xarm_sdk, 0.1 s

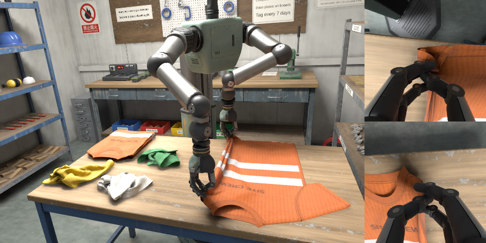R 553 -553 874, 4 -5 -100, -83 -56 -1, 0, tips 0 4 139, 23 -10 139, 0 16 149, -23 -6 141. L 220 -76 855, 1 -1 -100, 82 57 0, 0, tips 0 0 141, 23 9 139, 0 -14 148, -23 6 141. Base. Camera 1221 -1103 1449, -77 55 -33, 61 79 -8
right.set_servo_cartesian([553.2, -552.9, 874.5, -179.5, -3.6, -55.6])
right.set_gripper_position(0)
right.move_thumb(0.0, 3.9, 138.8)
right.move_index(23.0, -10.0, 138.6)
right.move_middle(0.0, 16.2, 149.2)
right.move_ring(-23.0, -6.5, 140.6)
left.set_servo_cartesian([220.3, -76.0, 854.6, -179.9, 0.9, 125.0])
left.set_gripper_position(0)
left.move_thumb(0.0, 0.1, 141.0)
left.move_index(23.0, 8.8, 138.7)
left.move_middle(0.0, -14.3, 147.9)
left.move_ring(-23.0, 5.8, 141.0)
base.move(0.0, 0.0, 0.0)

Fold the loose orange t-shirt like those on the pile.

right.set_servo_cartesian([538.1, -563.7, 860.9, -179.6, -2.4, -56.6])
right.move_thumb(0.0, 21.0, 126.5)
right.move_index(23.0, -10.1, 138.6)
right.move_middle(0.0, -12.5, 136.7)
right.move_ring(-23.0, -10.9, 138.0)
left.set_servo_cartesian([210.3, -82.8, 847.0, -179.9, 0.8, 124.0])
left.move_thumb(0.0, -21.4, 125.6)
left.move_index(23.0, 9.1, 138.5)
left.move_middle(0.0, 11.4, 137.1)
left.move_ring(-23.0, 10.4, 138.3)
base.move(0.0, 0.1, 0.0)
